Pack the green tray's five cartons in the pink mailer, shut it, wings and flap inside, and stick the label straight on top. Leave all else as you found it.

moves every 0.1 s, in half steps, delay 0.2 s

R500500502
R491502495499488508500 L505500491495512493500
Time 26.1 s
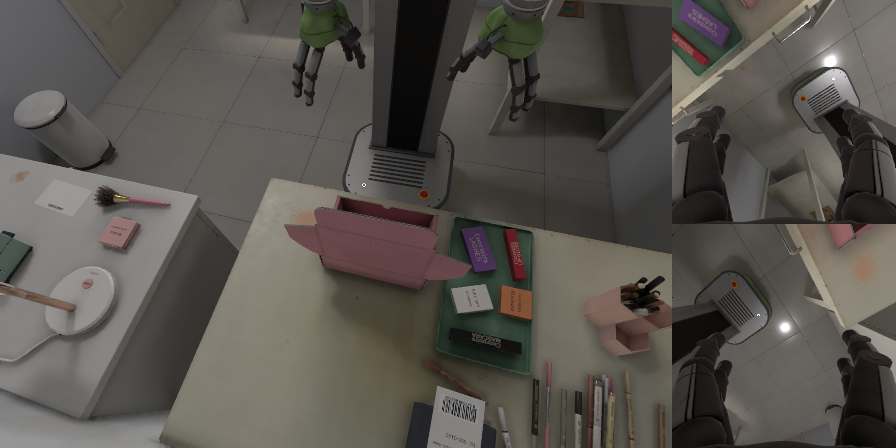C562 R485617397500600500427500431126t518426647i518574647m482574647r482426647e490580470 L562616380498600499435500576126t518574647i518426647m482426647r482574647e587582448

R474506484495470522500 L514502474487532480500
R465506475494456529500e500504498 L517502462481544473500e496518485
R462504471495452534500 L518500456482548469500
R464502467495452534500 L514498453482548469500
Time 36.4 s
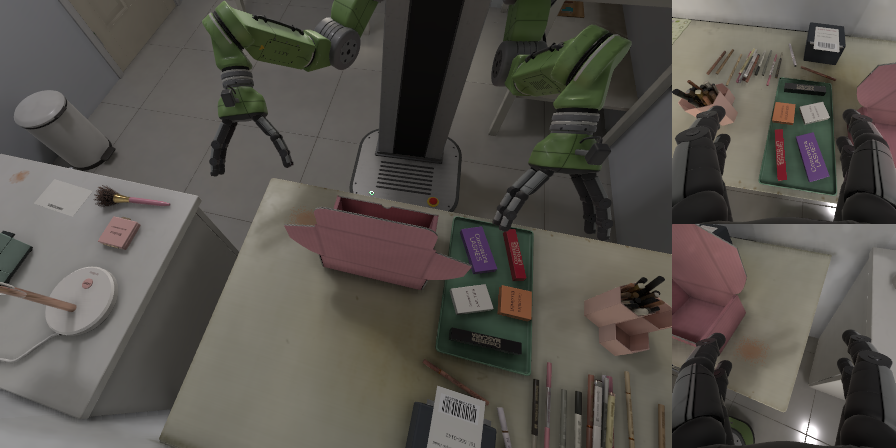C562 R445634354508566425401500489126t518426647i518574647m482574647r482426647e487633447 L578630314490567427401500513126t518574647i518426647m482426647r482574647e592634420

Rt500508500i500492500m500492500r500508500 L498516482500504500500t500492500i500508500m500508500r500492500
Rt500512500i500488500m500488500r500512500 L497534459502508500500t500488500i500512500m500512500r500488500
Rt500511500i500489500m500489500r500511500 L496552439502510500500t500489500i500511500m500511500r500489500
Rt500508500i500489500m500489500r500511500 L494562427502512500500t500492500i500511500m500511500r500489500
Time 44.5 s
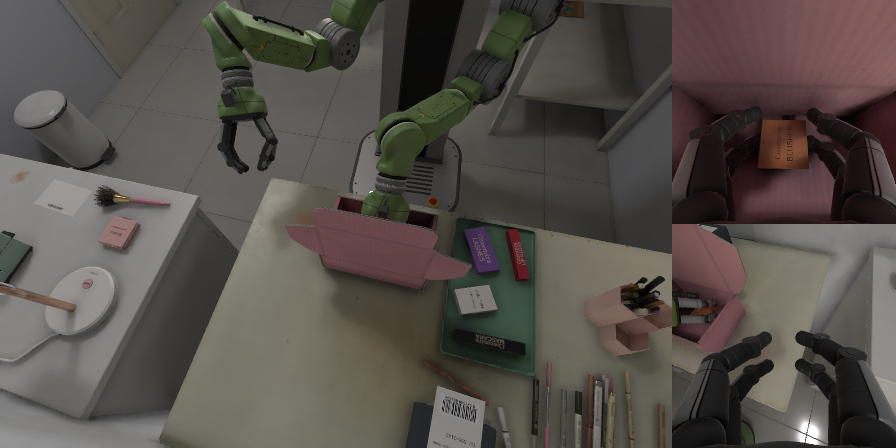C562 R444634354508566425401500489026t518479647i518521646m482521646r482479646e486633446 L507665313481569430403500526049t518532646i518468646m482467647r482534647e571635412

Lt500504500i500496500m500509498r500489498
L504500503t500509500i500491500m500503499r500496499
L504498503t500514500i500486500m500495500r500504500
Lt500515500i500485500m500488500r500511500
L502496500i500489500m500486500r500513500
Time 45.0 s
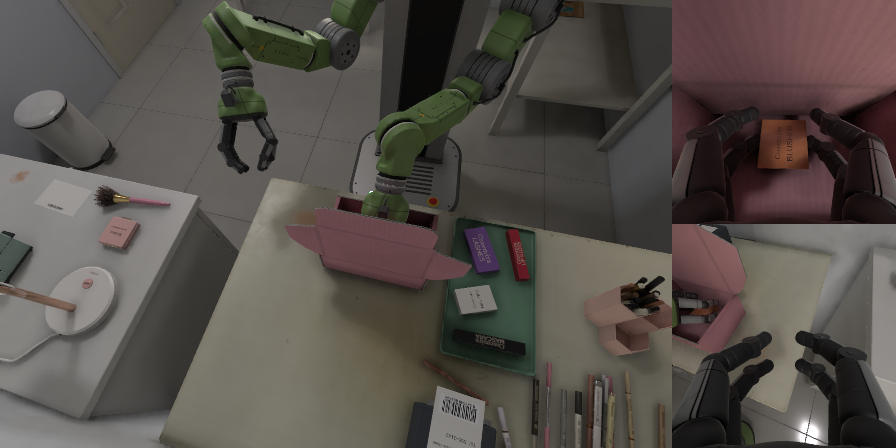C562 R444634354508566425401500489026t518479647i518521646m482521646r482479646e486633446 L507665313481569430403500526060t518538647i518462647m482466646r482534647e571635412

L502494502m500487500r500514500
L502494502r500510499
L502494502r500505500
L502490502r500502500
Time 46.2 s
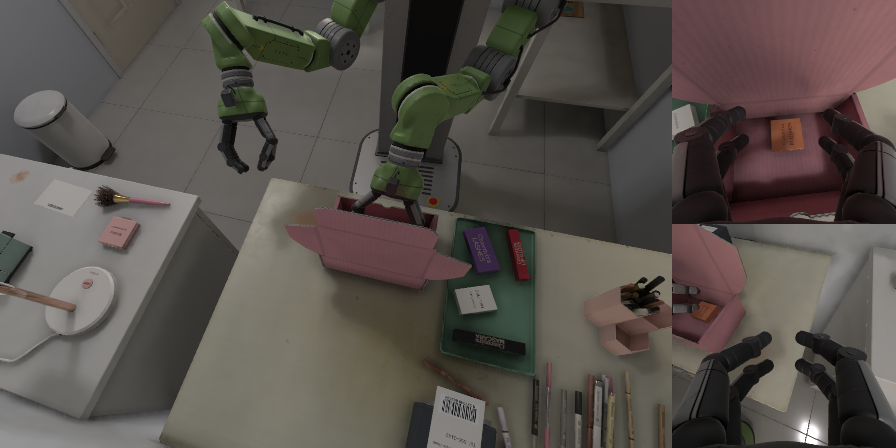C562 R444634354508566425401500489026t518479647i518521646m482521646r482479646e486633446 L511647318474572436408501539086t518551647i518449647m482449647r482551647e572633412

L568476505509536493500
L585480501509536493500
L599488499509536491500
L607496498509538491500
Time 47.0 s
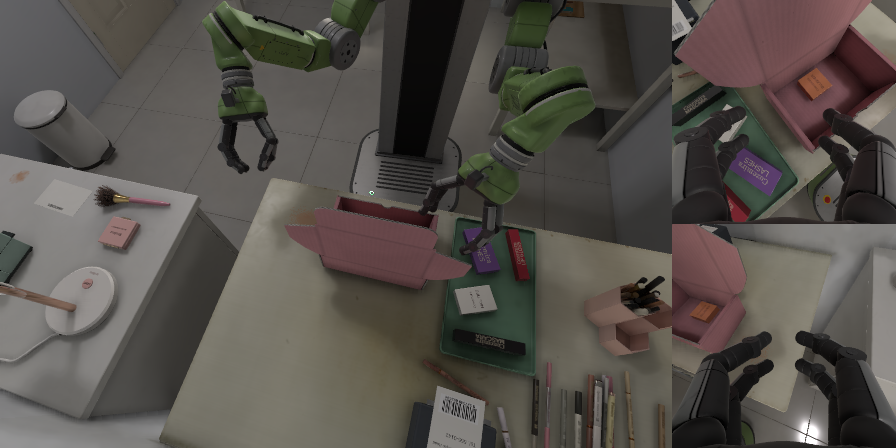C562 R445634354508566425401500489026t518479647i518521646m482521646r482479646e486633446 L544641319455583466442502582086t518551647i518449647m482449647r482551647e586628406

L553532497507536491500
L543538498505536491500
Re500498500 L534542499505536491500e508498467
L523542497503530490500
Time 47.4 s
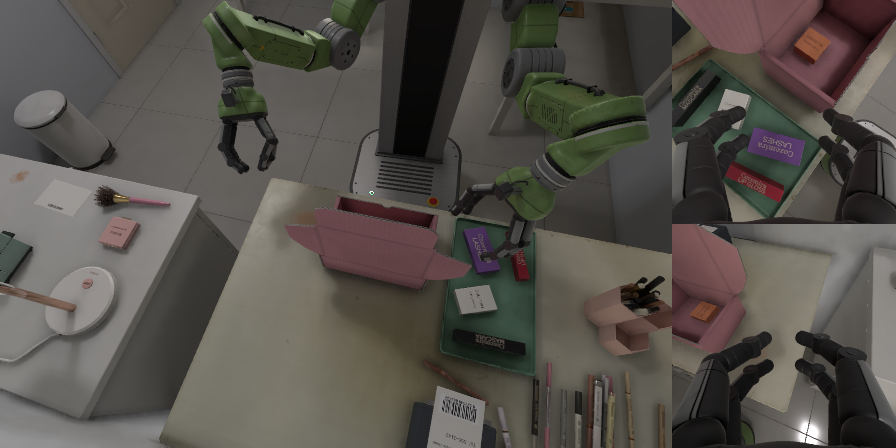C562 R445634354508566425401500489026t518479647i518521646m482521646r482479646e486633446 L556647319453587482466501594086t518551647i518449647m482449647r482551647e591625401

L511538495503524492500
L502524500501514494500
L500508502
hold
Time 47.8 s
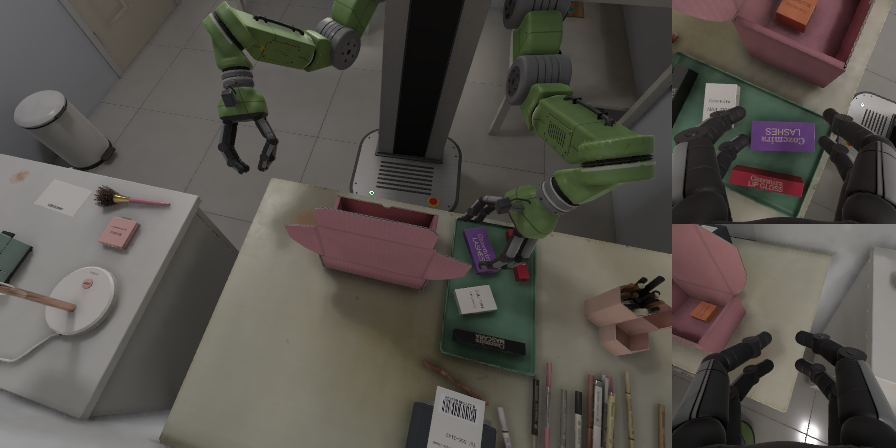C562 R445634354508566425401500489026t518479647i518521646m482521646r482479646e487633447 L560656319456589494486499599086t518551647i518449647m482449647r482551647e592625395

hold
Lt500505500i500495500m500494500r500505500
L500504502t500511500i500489500m500489500r500510500
L498516502i500489500m500489500r500510500
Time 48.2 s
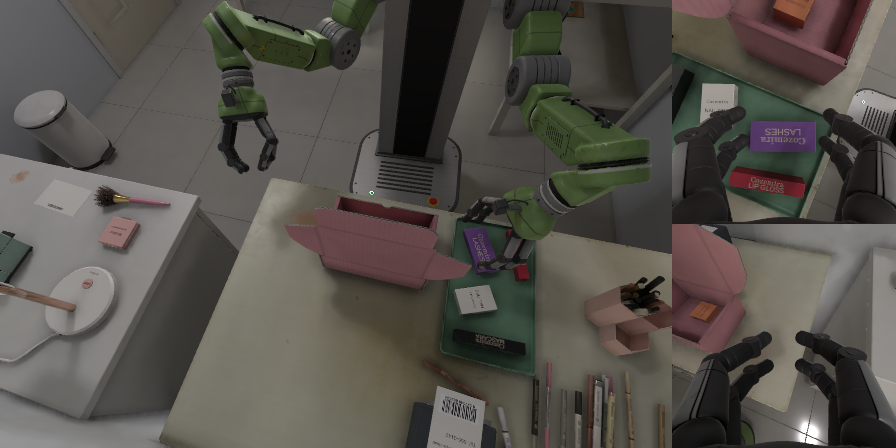C562 R445634354508566425401500489026t518479647i518521646m482521646r482479646e487633447 L560656319457590494487500599086t518551647i518449647m482449647r482551647e592625395

L496528501
L496534499500502500500t500502500
L496534499
L494528501
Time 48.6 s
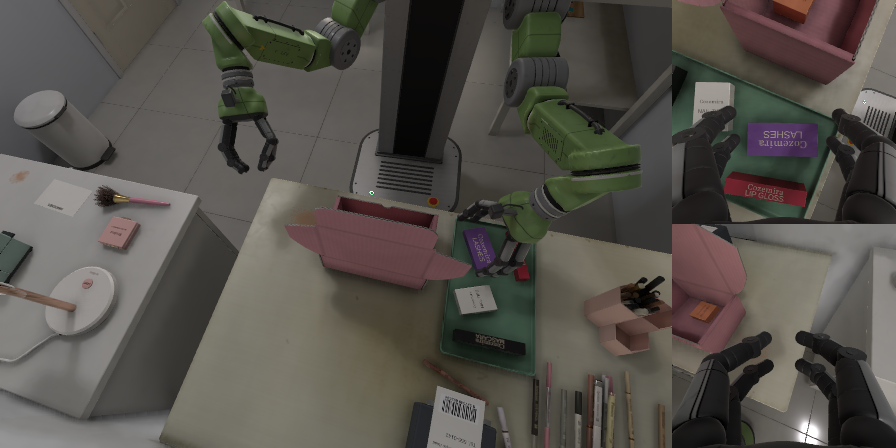C562 R445634354508566425401500489026t518479647i518521646m482521646r482479646e487633447 L560660319456590494487500599108t518562647i518438647m482438647r482562647e592627396

L494520501
L496510501
hold
hold
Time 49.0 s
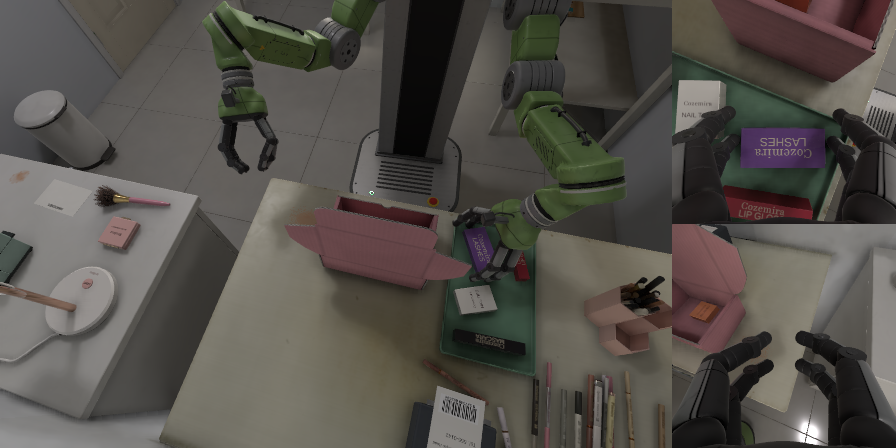C562 R445634354508566425401500489026t518479647i518521646m482521646r482479646e487633447 L558666318456590495488500599109t518562647i518438647m482437647r482562647e591629396

hold
Lt500493500i500505500m500505500r500495500
hold
Lm500505500
Lt500499500i500505500m500506500r500494500
hold
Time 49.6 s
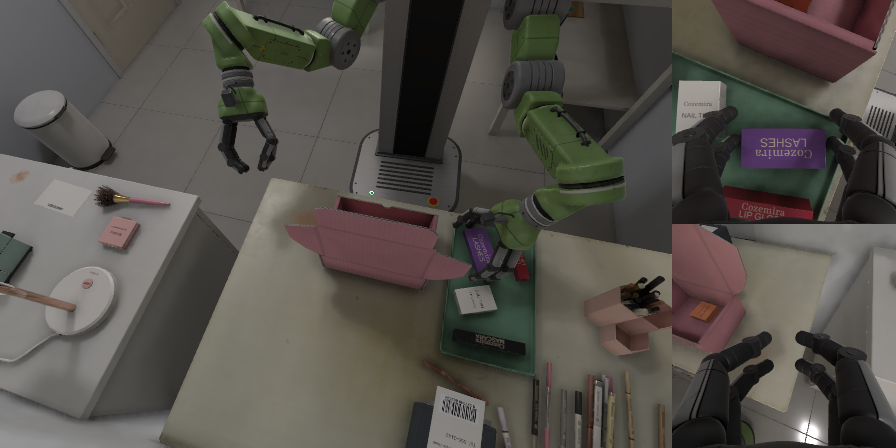C562 R445634354508566425401500489026t518479647i518521646m482521646r482479646e487633447 L558666318457590495488500599100t518557647i518441647m482439646r482561646e591629396

Lt500499500
Lt500502500m500503501r500496501
Lt500498500i500507500m500509501r500490501
Lt500495500i500510500m500512501r500488501
Li500509500m500512501r500487501
L500488502500498500500t500501500i500495500m500502501r500498501
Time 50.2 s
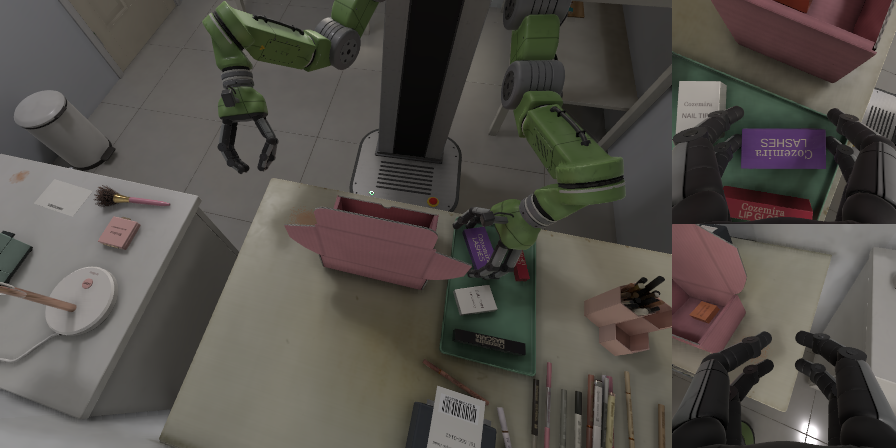C562 R445634354508566425401500489026t518479647i518521646m482521646r482479646e487633447 L558666318457590494488500599090t518555647i518449647m482444646r482557646e591629396

L498460502500494500500r500498501
L492432503500486502500r500498501
L481420506500476502500m500503500
L475428505500468500500r500496500
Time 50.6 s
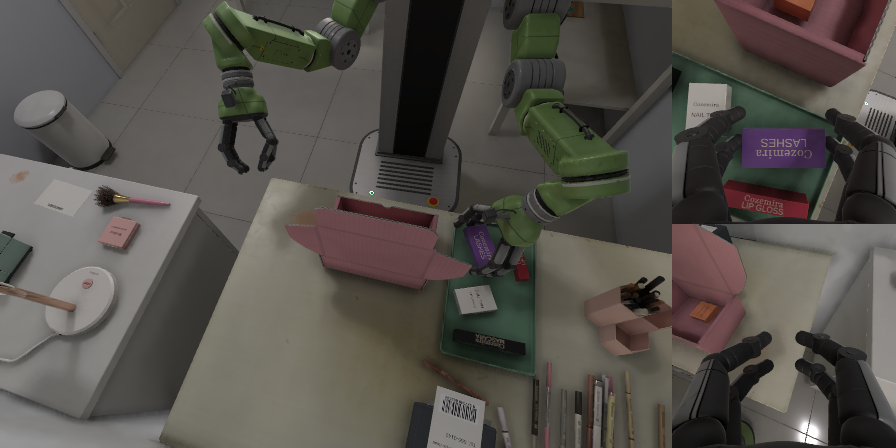C562 R445634354508566425401500489026t518479647i518521646m482521646r482479646e487633447 L558660318457590493484500599091t518554647i518448647m482443647r482557647e591628396

L471444504500464500500i500499500m500504500
L467460504500462500500r500495500
L463468505500462500500
L459474507498464500500m500505500
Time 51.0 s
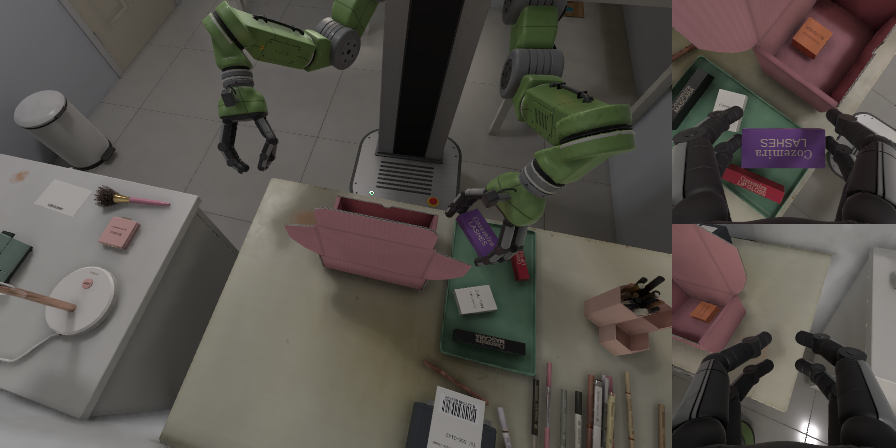C562 R445634354508566425401500489026t518479647i518521646m482521646r482479646e487633447 L552647319459590483462500592093t518555647i518446647m482444646r482556646e589624398

L453476508498464500500r500495501
L438480510500462500500
L420480511500462502500m500506501r500494501
L414486513500462502500
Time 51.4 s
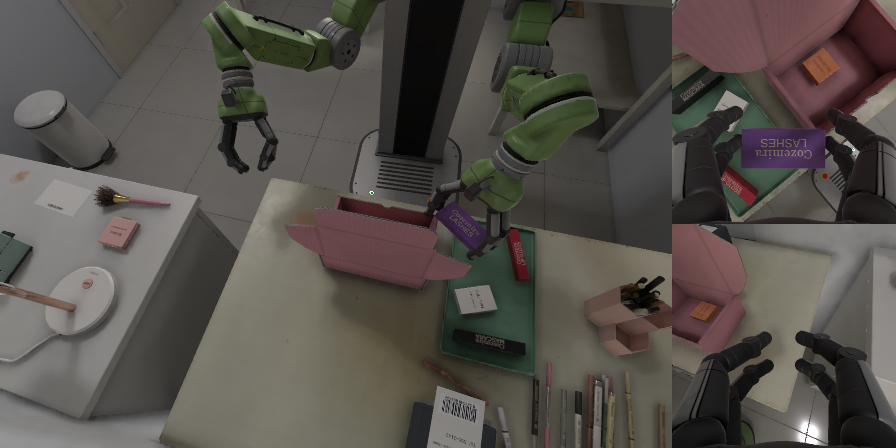C562 R445634354508566425401500489026t518479647i518521646m482521646r482479646e487633447 L543642319466590472438501578093t518555647i518446647m482444646r482556646e584623401

L420492513500464500500
L434498511500464500500m500507501
L450502510500462502500r500493501
L462504509500462502500
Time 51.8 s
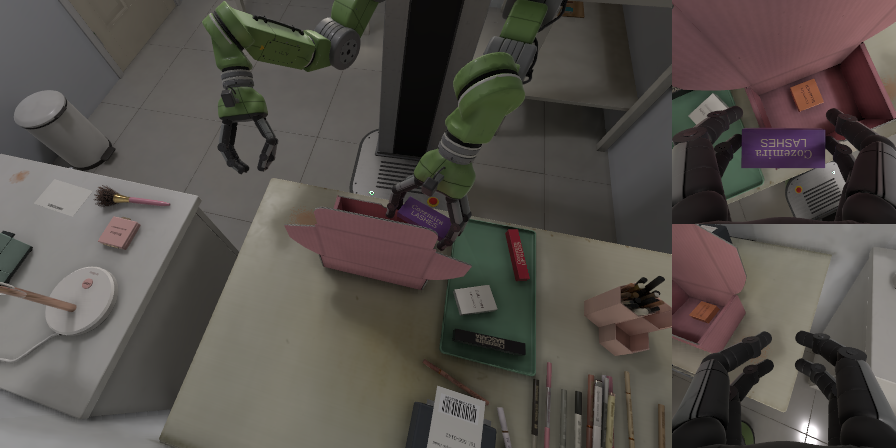C562 R445634354508566425401500489026t518479647i518521646m482521646r482479646e487633447 L526640321475590464419501559093t518555647i518446647m482444646r482556647e576621402

L466506510500464500500r500492500
L466508510500468500500m500507501
L466512510500476502500m500508501
L473512508500484502500
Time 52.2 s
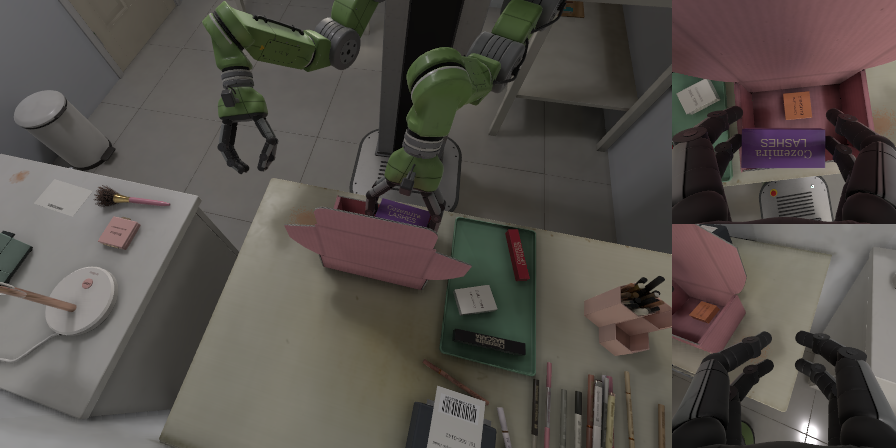C562 R445634354508566425401500489026t518479647i518521646m482521646r482479646e487633447 L518641323485590459406500535093t518555647i518446647m482444646r482556647e569619403

Lr500492501
Lm500509501e491514493
hold
Lm500509500
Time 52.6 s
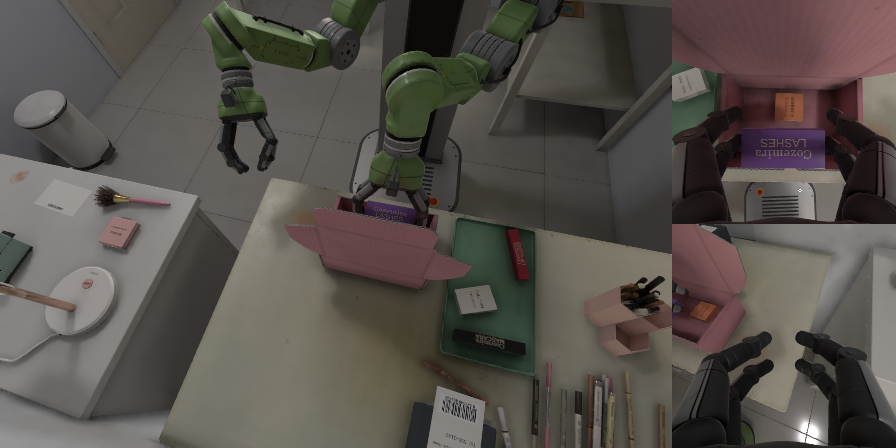C562 R444634354508566425401500489026t518479647i518521646m482521646r482479646e487633447 L513643324489590458403500525093t518555647i518446647m482444647r482555646e566619404

Lm500510500r500491501e495506495
hold
hold
Lr500490501
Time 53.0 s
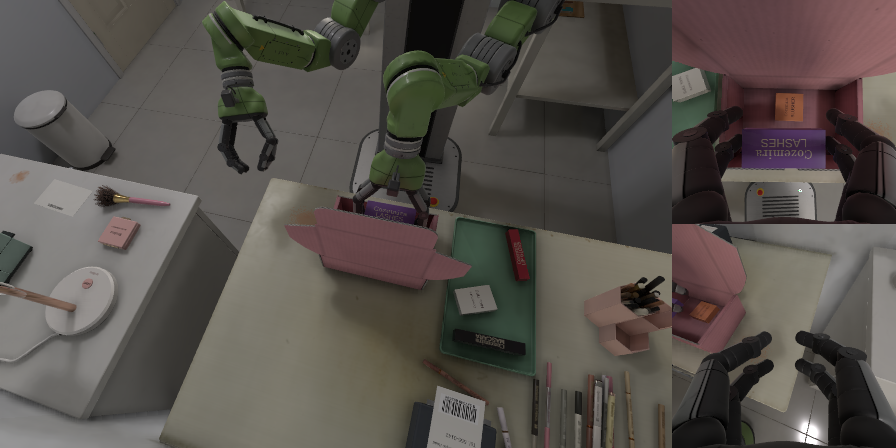C562 R445634354508566425401500489026t518479647i518521646m482521646r482479646e487633447 L513643324489590458403500525093t518555647i518446647m482445646r482556646e565620403

L494504503
L481514508
L477530509r500489501
L483544506m500510501
L494556503
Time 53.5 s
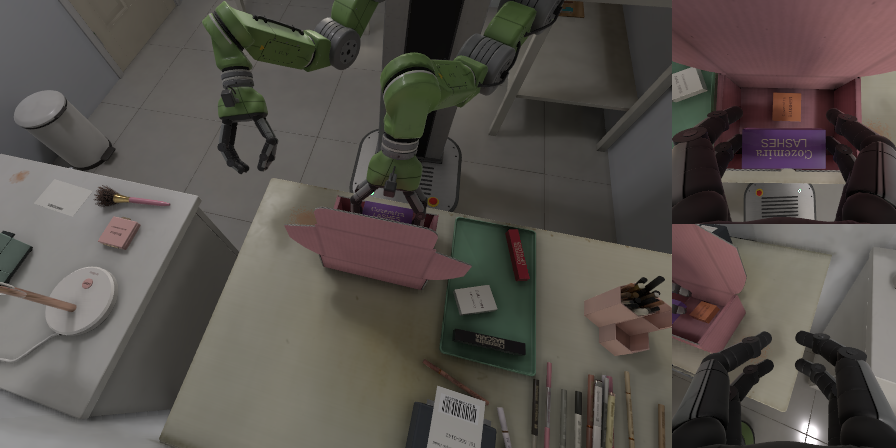C562 R445634354508566425401500489026t518479647i518521646m482521646r482479646e487633447 L511645324489590458403500525093t518555647i518446647m482445646r482556646e565620403

L500560502r500489501
L502560502r500488501
L502556502498500500500
L504546503m500511501
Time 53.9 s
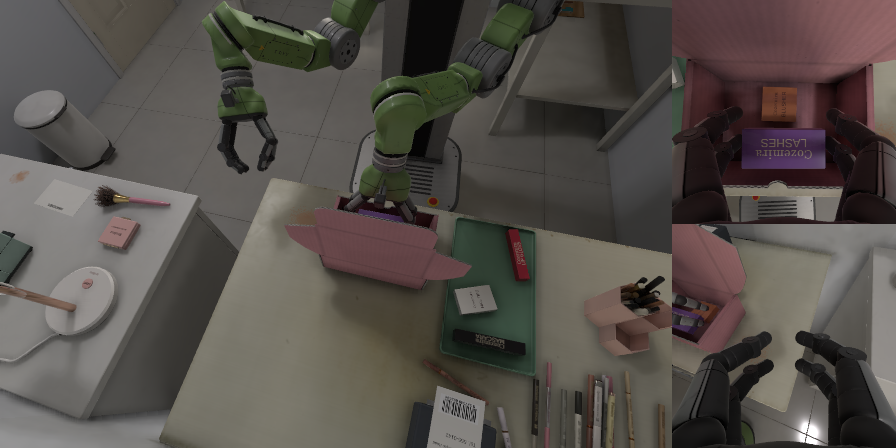C562 R444634354508566425401500489026t518479647i518521646m482521646r482479646e487633447 L508656325489590458403500525093t518555647i518446647m482445646r482556646e565624405

L504530503
L502516500
L502504500
Lm500512501
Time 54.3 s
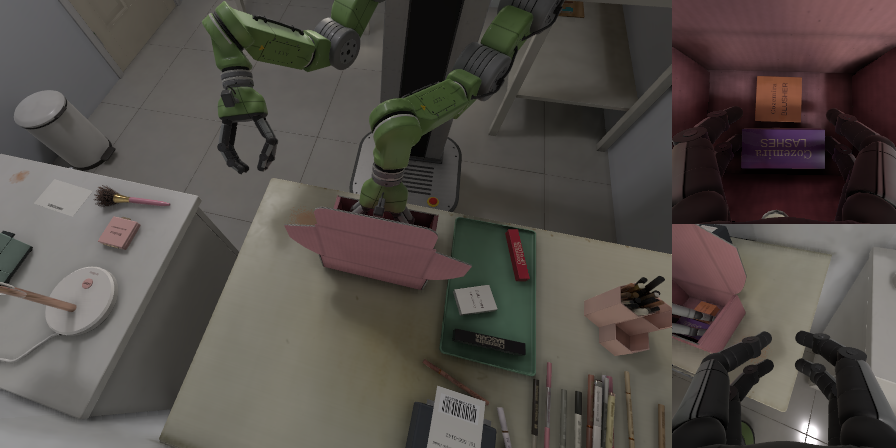C562 R444634354508566425401500489026t518479647i518521646m482521646r482479646e487633447 L509666325489590457403500525093t518555647i518446647m482444646r482555647e566628407

Lr500488500
hold
Lt500506500i500494500m500506502r500494501
L502500502t500511500i500488500m500499503r500502503
Lt500513500i500486500m500493503r500508503
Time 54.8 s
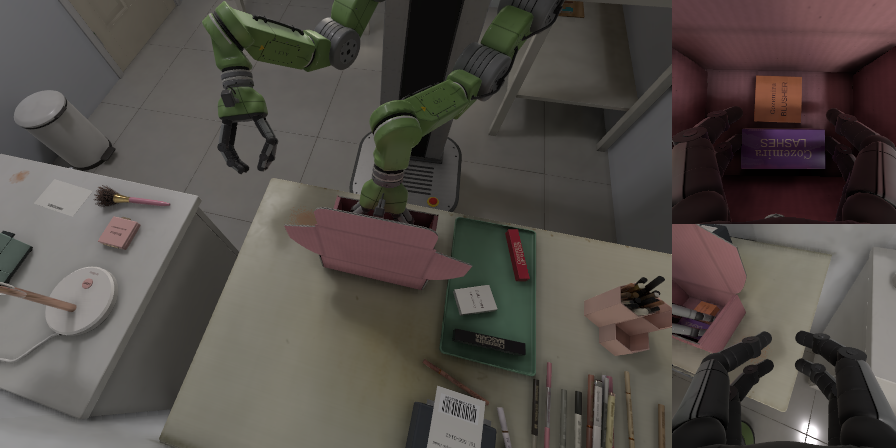C562 R445634354508566425401500489026t518479647i518521646m482521646r482479646e487633447 L508666325489590457403500525094t518555647i518446647m482444646r482555646e567628407

L504500503m500491502r500509502
L504500503m500490500r500511500
Lm500492499r500509499
L502496502m500494498r500507498
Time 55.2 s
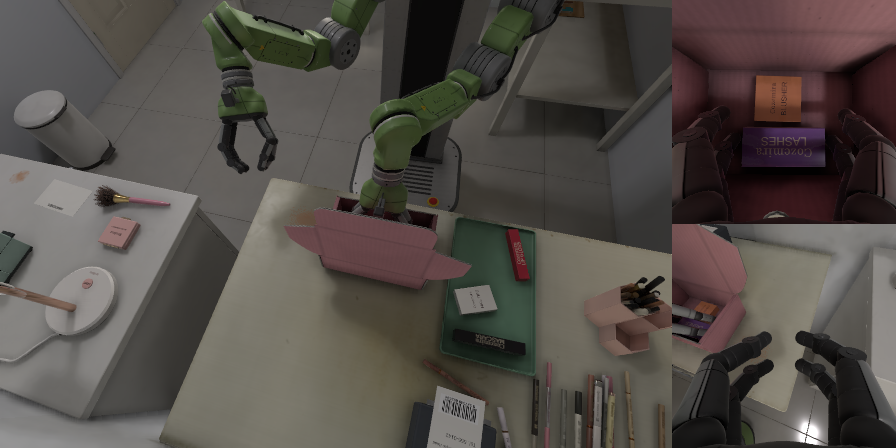C562 R445634354508566425401500489026t518479647i518521646m482521646r482479646e487633447 L509665325489590457403500525122t518569647i518431647m482436649r482563649e566628407

Lm500498498r500503498
L502492502500500500500r500500499
L504490503r500499499
L503474504
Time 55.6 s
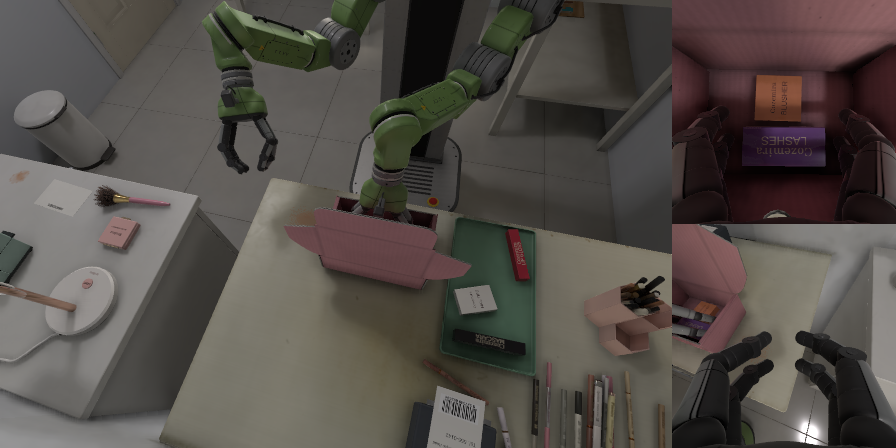C562 R444634354508566425401500489026t518479647i518521646m482521646r482479646e487633447 L509665325489590457403500525123t518569647i518430647m482431648r482570647e567628407

Re500498500 L505452507e497494496
L512432502
L517420490
L527414477
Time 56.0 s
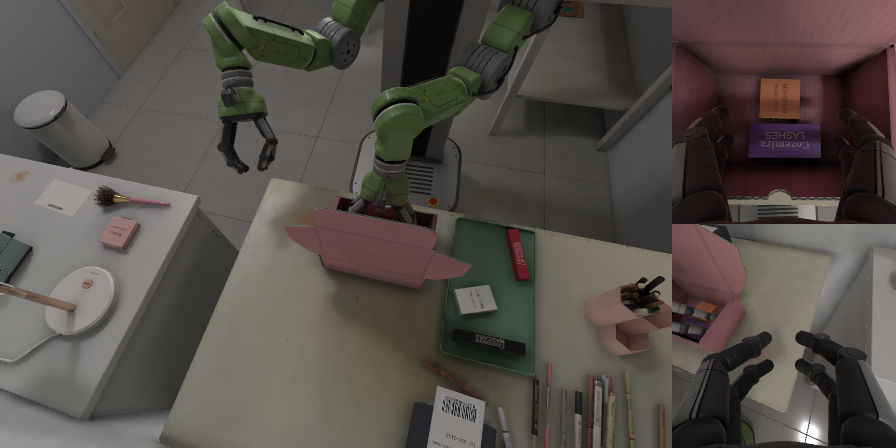C562 R444634354508566425401500489026t518479647i518521646m482521646r482479646e487633447 L509658326489590457403500525123t518569647i518430647m482430647r482569647e566627407

L539410467502500502500
L551416464
L561426466
L568442471498500500500
